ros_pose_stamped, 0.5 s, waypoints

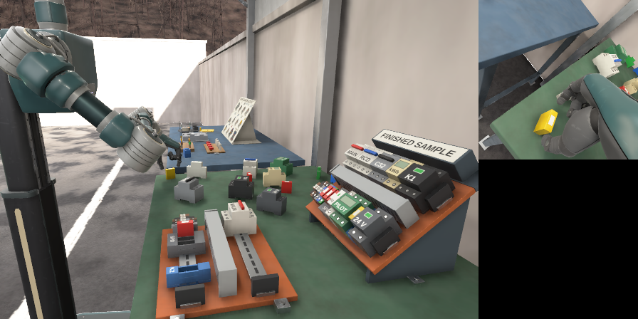R 317 210 57, -1 0 -100, 87 50 0, 34, tips 15 13 125, 15 82 126, 6 44 74, -10 41 65, -21 39 60. Base. Camera 516 -928 390, 7 96 -27, 100 -7 0
pose: {position: {x: 0.3169, y: 0.2102, z: 0.0575}, orientation: {x: -0.501, y: -0.866, z: 0.001, w: 0.003}}
gripper: {position: 0.0345}
thumb: {thumb_x: 0.0149, thumb_y: 0.0132, thumb_z: 0.1246}
index: {index_x: 0.0149, index_y: 0.0816, index_z: 0.1256}
middle: {middle_x: 0.0064, middle_y: 0.0438, middle_z: 0.0740}
ring: {ring_x: -0.0098, ring_y: 0.0407, ring_z: 0.0655}
little: {little_x: -0.0215, little_y: 0.0390, little_z: 0.0596}
base: {forward: 0.0000, left: 0.0000, turn_left: 0.000}

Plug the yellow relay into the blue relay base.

pose: {position: {x: 0.3169, y: 0.2107, z: 0.0418}, orientation: {x: -0.501, y: -0.866, z: 0.000, w: 0.003}}
gripper: {position: 0.0056}
thumb: {thumb_x: 0.0153, thumb_y: 0.0236, thumb_z: 0.1239}
index: {index_x: 0.0153, index_y: 0.0653, index_z: 0.1248}
middle: {middle_x: 0.0064, middle_y: 0.0439, middle_z: 0.0742}
little: {little_x: -0.0213, little_y: 0.0390, little_z: 0.0597}
base: {forward: -0.0001, left: 0.0000, turn_left: 0.000}
